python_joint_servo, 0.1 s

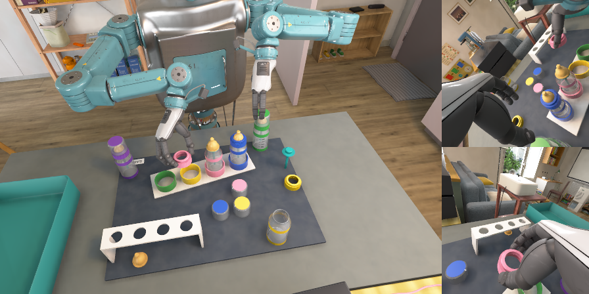R joints 93 32 -85 118 43 -111 146, 539 -142 174, 40 22 -89, 49 -87 1, 45, tips 15 16 124, 21 75 125, 4 77 125. L joints 100 44 -75 128 66 -85 63, 460 110 230, 0 0 -100, -94 34 0, 63, tips 15 -8 125, 21 -86 126, 4 -86 125. Torso joints 258. Base. Camera 1061 -136 734, -68 14 -72, 25 97 -5
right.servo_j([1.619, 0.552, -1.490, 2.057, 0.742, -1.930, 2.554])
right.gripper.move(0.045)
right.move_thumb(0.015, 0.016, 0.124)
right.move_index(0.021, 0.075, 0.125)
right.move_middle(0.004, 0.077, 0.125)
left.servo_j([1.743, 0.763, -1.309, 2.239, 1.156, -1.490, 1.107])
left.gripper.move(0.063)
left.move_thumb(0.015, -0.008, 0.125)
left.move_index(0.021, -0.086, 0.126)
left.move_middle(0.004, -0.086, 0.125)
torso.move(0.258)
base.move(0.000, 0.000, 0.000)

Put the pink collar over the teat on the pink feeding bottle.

right.servo_j([1.666, 0.505, -1.473, 2.125, 0.789, -1.918, 2.503])
right.gripper.move(0.030)
right.move_thumb(0.015, 0.027, 0.123)
right.move_index(0.020, 0.069, 0.125)
right.move_middle(0.004, 0.073, 0.124)
left.servo_j([1.741, 0.762, -1.311, 2.238, 1.154, -1.489, 1.106])
left.move_thumb(0.015, -0.007, 0.125)
